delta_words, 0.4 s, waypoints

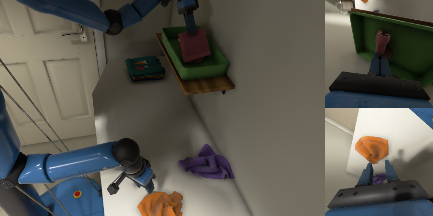R -4 777 412, 25 97 7, -80 17 57, 36. L 155 466 946, 34 85 -39, -18 47 87, 7. Base. Camera 1759, 5 70 72, 100 -7 0

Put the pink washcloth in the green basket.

R right 0 L left 14 down 59 away 71 tipnear 2 cw 2 tipleft 8 close 1 B500500500
